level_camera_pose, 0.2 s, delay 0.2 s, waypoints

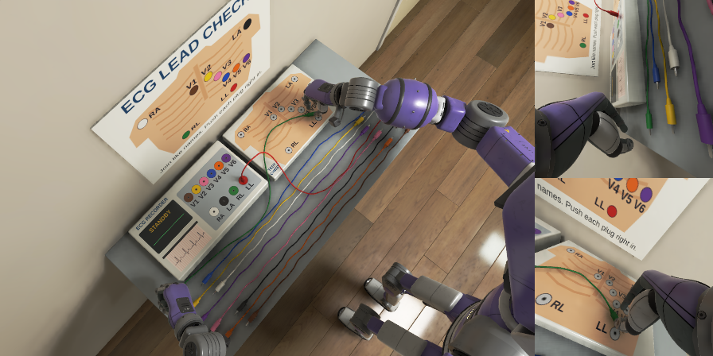R 124 980 505, -4 100 -2, -70 -2 71, 7, tips 15 31 125, 16 62 125, 6 44 70, -10 40 63. L -275 994 -28, -70 71 -5, 9 2 -100, 5, tips 15 -32 124, 16 -62 125, 6 -43 74, -10 -40 66. Base. Camera 1054, -1 96 29, 100 1 0
R531745376496600498430498571007t500500500i500500500m500500500r500500500 L431748243430571495509502400005t500500500i500500500m500500500r500500500 B500500500

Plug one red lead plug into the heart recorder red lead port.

R531743376515597519430497572007t500501499i500500501m500500504r500500503 Li499501500
